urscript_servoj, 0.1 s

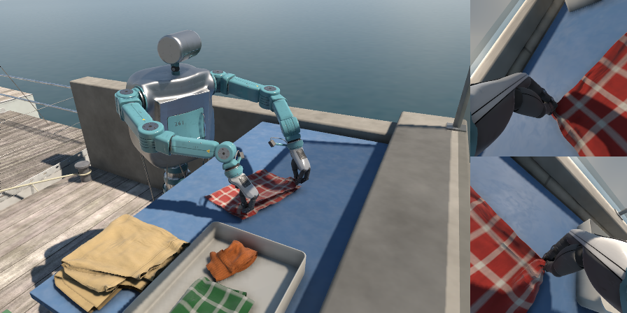R joints 92 15 -86 53 65 -61 37, 694 -121 43, -14 -1 -99, 98 11 -14, 0, tips 13 44 123, 22 48 125, 4 45 124. L joints 94 19 -93 54 72 -57 34, 699 156 42, -14 2 -99, -98 11 14, 0, tips 14 -47 123, 21 -50 126, 4 -46 125. Torso joints 229. Base. Camera 1420 -773 752, -68 57 -46, 65 76 -3
servoj([1.5997, 0.2668, -1.5078, 0.9299, 1.1360, -1.0681, 0.6410]) # right
rq_move(255) # right
set_thumb([0.013, 0.044, 0.123]) # right
set_index([0.022, 0.048, 0.125]) # right
set_middle([0.004, 0.045, 0.124]) # right
servoj([1.6487, 0.3368, -1.6187, 0.9388, 1.2549, -0.9995, 0.5897]) # left
rq_move(255) # left
set_thumb([0.014, -0.047, 0.123]) # left
set_index([0.021, -0.050, 0.126]) # left
set_middle([0.004, -0.046, 0.125]) # left
set_torso([0.229])
set_base([0.000, 0.000, 0.0000])

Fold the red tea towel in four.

servoj([1.5833, 0.2266, -1.4996, 0.8424, 1.1558, -1.0555, 0.5883]) # right
set_thumb([0.019, 0.076, 0.105]) # right
set_index([0.018, 0.024, 0.111]) # right
set_middle([0.005, 0.035, 0.118]) # right
servoj([1.6270, 0.2988, -1.6076, 0.8565, 1.2774, -0.9933, 0.5367]) # left
set_thumb([0.020, -0.078, 0.105]) # left
set_index([0.019, -0.025, 0.113]) # left
set_middle([0.006, -0.034, 0.118]) # left
set_base([0.000, 0.000, 0.0003])
